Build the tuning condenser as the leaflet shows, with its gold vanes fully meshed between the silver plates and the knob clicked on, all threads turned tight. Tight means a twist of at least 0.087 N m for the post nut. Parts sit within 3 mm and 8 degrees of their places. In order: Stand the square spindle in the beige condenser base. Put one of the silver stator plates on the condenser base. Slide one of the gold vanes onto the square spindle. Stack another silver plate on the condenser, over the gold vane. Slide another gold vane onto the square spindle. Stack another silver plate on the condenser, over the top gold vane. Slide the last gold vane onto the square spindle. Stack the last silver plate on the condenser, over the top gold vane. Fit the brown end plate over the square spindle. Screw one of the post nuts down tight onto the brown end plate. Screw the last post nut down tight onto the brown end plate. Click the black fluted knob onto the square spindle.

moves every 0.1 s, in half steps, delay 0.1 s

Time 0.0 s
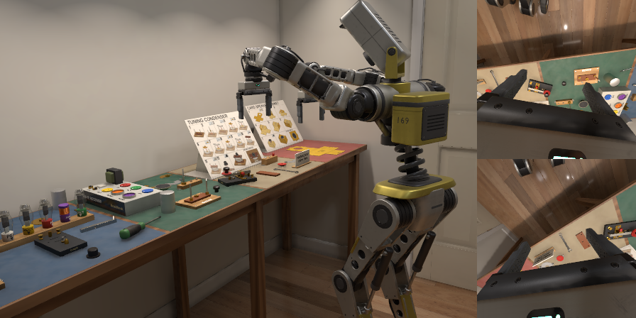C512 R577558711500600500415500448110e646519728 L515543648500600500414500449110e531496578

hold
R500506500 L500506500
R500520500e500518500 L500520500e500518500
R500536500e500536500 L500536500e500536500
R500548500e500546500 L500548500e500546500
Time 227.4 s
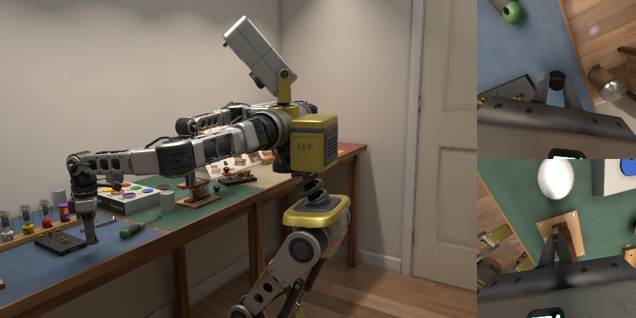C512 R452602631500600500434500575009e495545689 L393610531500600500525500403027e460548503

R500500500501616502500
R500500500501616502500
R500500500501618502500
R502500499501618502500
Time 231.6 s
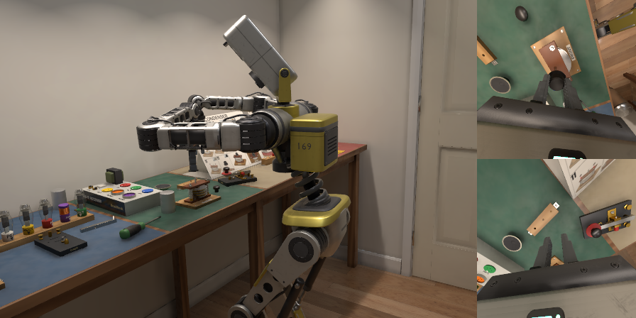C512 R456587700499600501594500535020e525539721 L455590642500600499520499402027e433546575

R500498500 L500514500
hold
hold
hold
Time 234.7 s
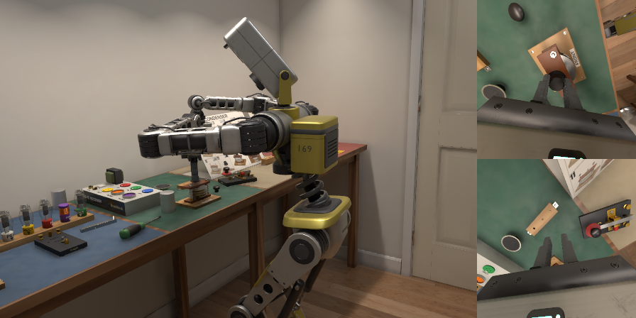C512 R456587700500600500594500535020e525540721 L456599643500600500520500402027e433551575

L498502501
L498498501
L498494501501500502500
hold
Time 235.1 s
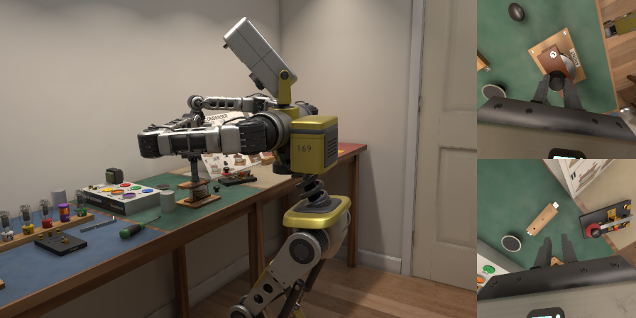C512 R456587701500600500594500535020e525540721 L456599643500600500520500402027e433551575

hold
hold
L499494503
L499492503
L499492503
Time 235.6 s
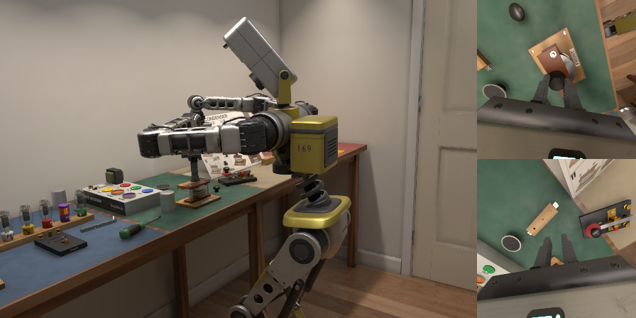C512 R456587701500600500594500535020e525540721 L456599643500600500520500402027e433551575

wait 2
L499496503
L499500503
L499502503
L499504503
hold
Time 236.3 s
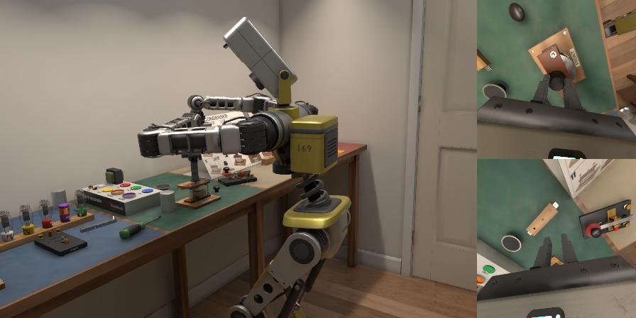C512 R456587700500600500594500535020e525540721 L456599643500600500520500402027e433551575

hold
hold
L498500501502500499515
hold
hold
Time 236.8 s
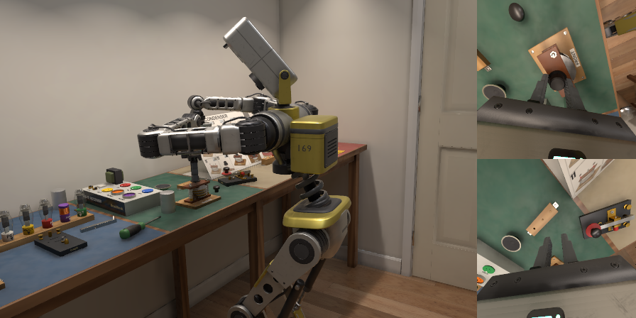C512 R456587701500600500594500535020e525540721 L455599643500600500520500402042e433551575

hold
R500500500500500500540 L502492499
R500500500500500500540 L500476500
R500500500500500500540 L504446494
R500500500500500500540 L513416481
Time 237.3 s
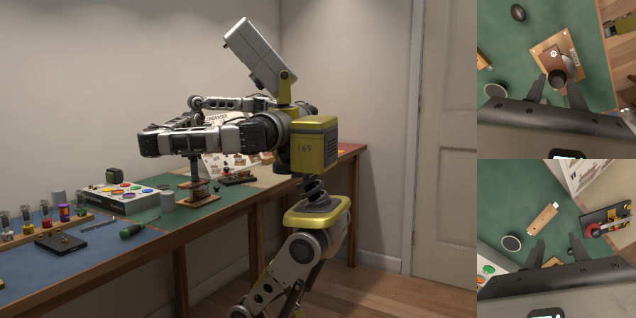C512 R456587701500600500594500535060e525540721 L455597643500600501520501402042e433550575

R499500498500500500538 L522398466500500500540e500430480
L528398452500500500540e503416468
L527416453500500500540e505432469
L520444467500500500535e507450477
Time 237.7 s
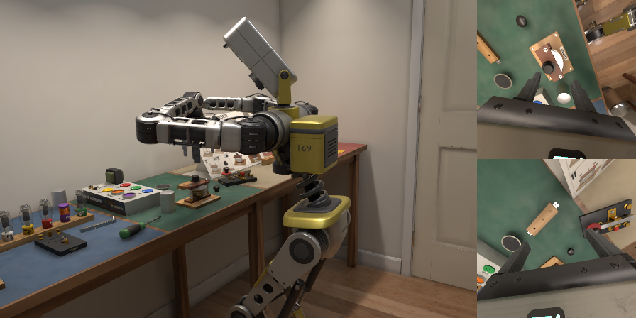C512 R456587700500600500594500535110e524540721 L460577636500600501520501402075e433537570

L511470482e508460483
Le505478491
L501498497
hold
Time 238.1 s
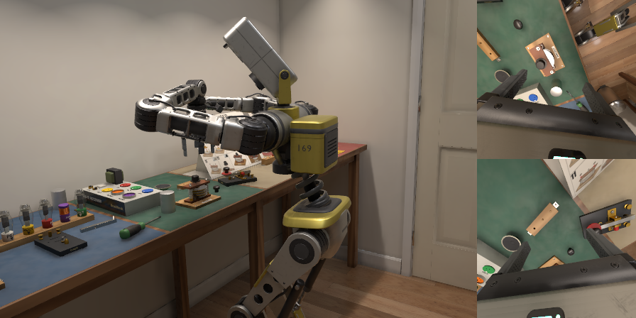C512 R456587700500600500594500535110e524540721 L463569631499600501520501402110e434528566

hold
hold
hold
hold
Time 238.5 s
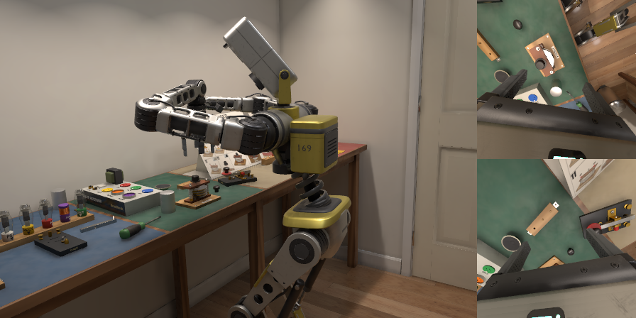C512 R456587700500600500594500535110e524540721 L463569631500600501520501402110e434528566

hold
hold
hold
hold
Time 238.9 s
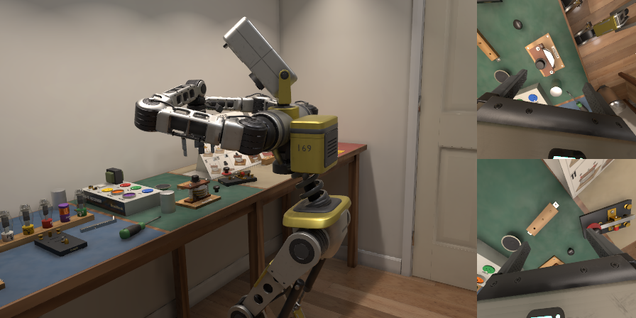C512 R456587700500600500594500535110e524540721 L463569631500600501520501402110e434528566

done
